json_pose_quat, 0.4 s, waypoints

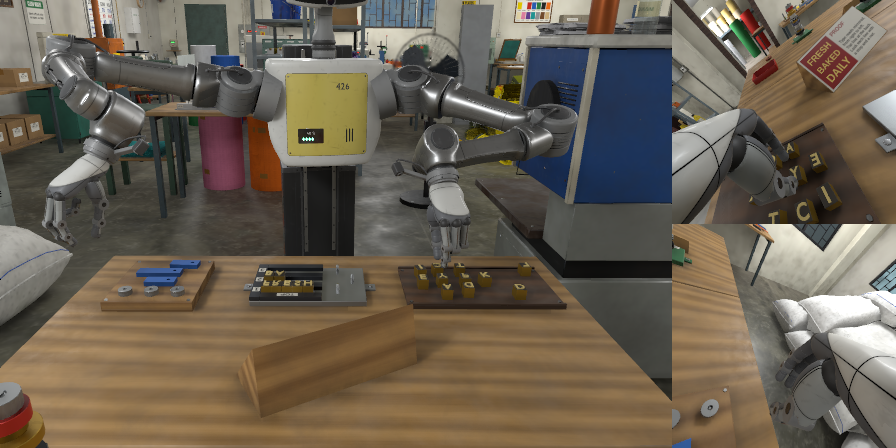R 525 -520 133, 0 1 -100, 61 -79 0, 29, tips 15 28 134, 25 73 135, 7 73 135, -11 44 72. L 583 168 69, 2 -1 -100, -100 -2 -2, 13, tips 15 -30 134, 17 -72 136, 7 -47 80, -11 -43 71. Base. Camera 1478 -184 478, -93 14 -34, 15 99 0
{"right": {"position": [0.525, -0.520, 0.133], "rotation": [0.003, -0.947, -0.321, -0.001], "gripper": 0.029, "thumb": [0.015, 0.028, 0.134], "index": [0.025, 0.073, 0.135], "middle": [0.007, 0.073, 0.135], "ring": [-0.011, 0.044, 0.072]}, "left": {"position": [0.583, 0.168, 0.069], "rotation": [0.005, -0.713, 0.701, -0.011], "gripper": 0.013, "thumb": [0.015, -0.030, 0.134], "index": [0.017, -0.072, 0.136], "middle": [0.007, -0.047, 0.080], "ring": [-0.011, -0.043, 0.071]}, "base": [0.000, 0.000, 0.000]}

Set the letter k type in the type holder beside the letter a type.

{"right": {"rotation": [0.002, -0.947, -0.321, -0.001], "thumb": [0.014, 0.028, 0.134], "index": [0.026, 0.073, 0.135]}, "left": {"position": [0.595, 0.259, 0.060], "rotation": [0.010, -0.725, 0.688, -0.006], "thumb": [0.016, -0.031, 0.134], "index": [0.017, -0.071, 0.136], "middle": [0.006, -0.046, 0.080], "ring": [-0.011, -0.044, 0.071]}}
